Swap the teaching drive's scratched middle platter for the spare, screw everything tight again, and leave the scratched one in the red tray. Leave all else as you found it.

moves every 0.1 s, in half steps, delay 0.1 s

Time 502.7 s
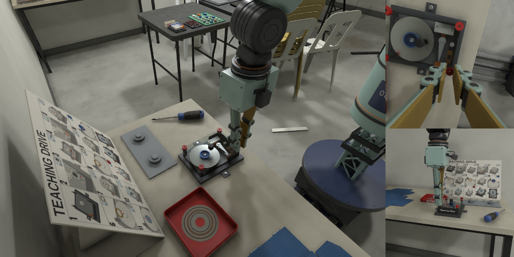C543 R533624372500600500580500560015e599446401

hold
R500504500500534500500
R500504500500568500500
R500504500500582500500
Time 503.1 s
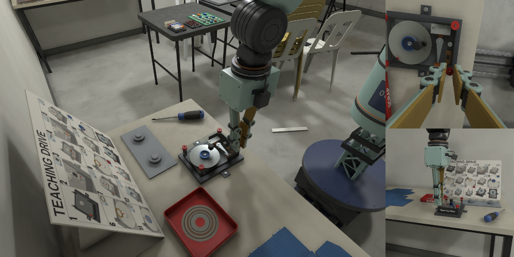C543 R533624372500600500592500539015e599446400

R500504500500582500500
R500504500500584500500
R500504500500584500500
R500504500500584500500
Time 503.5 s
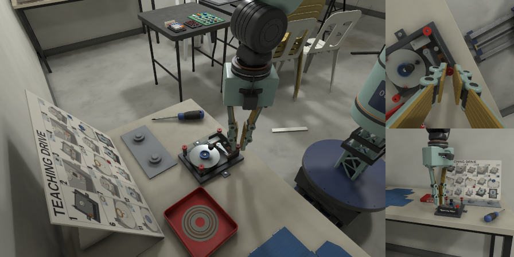C543 R533624372500600500598500480015e599446400

R500504500500584500500
R500504500500584500500
R500504500500584500500
R500504500500584500500
